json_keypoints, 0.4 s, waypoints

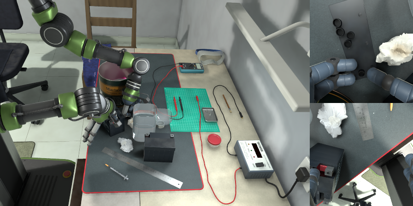R 409 -32 97, -12 14 -98, -59 -81 -4, 126, tips 0 -75 146, 12 74 147, -12 74 146. L 506 145 5, 0 0 -100, -47 -88 -1, 14, tips 0 16 129, 12 -15 131, -12 -15 131. Base. Camera 555 -709 862, 5 74 -67, 100 0 7
{"right": {"points": [423.6, -48.4, 214.6, 451.7, 27.0, 99.4, 366.1, -91.3, 93.7], "thumb": [0.0, -75.2, 145.6], "index": [11.5, 74.3, 146.6], "middle": [-11.5, 73.8, 146.2]}, "left": {"points": [506.0, 144.6, 125.4, 498.2, 130.0, 5.3, 514.4, 160.2, 5.5], "thumb": [0.0, 16.4, 129.4], "index": [11.5, -14.5, 130.6], "middle": [-11.5, -15.2, 130.6]}, "base": [0.0, 0.0, 0.000]}

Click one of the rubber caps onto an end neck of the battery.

{"right": {"points": [425.2, -47.3, 214.9, 453.2, 27.5, 99.4, 367.5, -90.7, 94.4], "thumb": [0.0, -79.5, 143.6], "index": [11.5, 73.7, 146.1], "middle": [-11.5, 73.7, 146.3]}, "left": {"points": [506.2, 144.7, 125.3, 498.4, 130.1, 5.2, 514.6, 160.4, 5.4], "thumb": [0.0, 16.4, 129.5], "index": [11.5, -14.8, 130.8], "middle": [-11.5, -16.0, 130.5]}, "base": [0.1, 0.0, 0.000]}
